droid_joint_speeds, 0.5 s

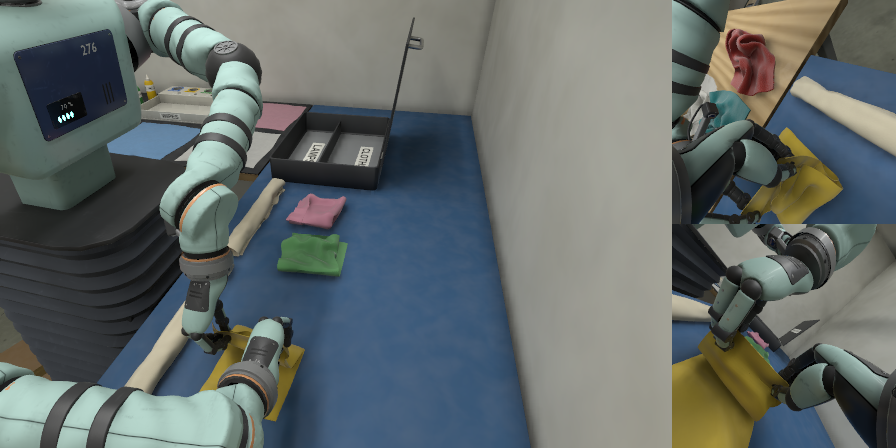R joints 36 40 -22 65 148 -96 -62, 495 -208 64, 0 56 -83, -1 83 56, 0, tips 14 37 103, 18 45 105, 4 46 104. L joints 95 -6 -92 57 108 -63 4, 405 -206 65, 14 35 -93, 4 93 35, 0, tips 11 -35 103, 18 -45 105, 4 -46 105. Torso joints 267. Base. Camera 662 -528 527, -21 79 -58, 97 25 0

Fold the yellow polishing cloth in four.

[0.01, 0.05, -0.02, -0.10, -0.06, -0.07, -0.04, 1.00, 0.000, 0.000, 0.000, 0.000, 0.000, 0.000, 0.000, 0.000, 0.000, -0.16, -0.13, 0.08, -0.23, -0.09, 0.20, -0.28, 1.00, 0.000, 0.000, 0.000, 0.000, 0.000, 0.000, 0.000, 0.000, 0.000, 0.000, 0.000, 0.000, 0.000]
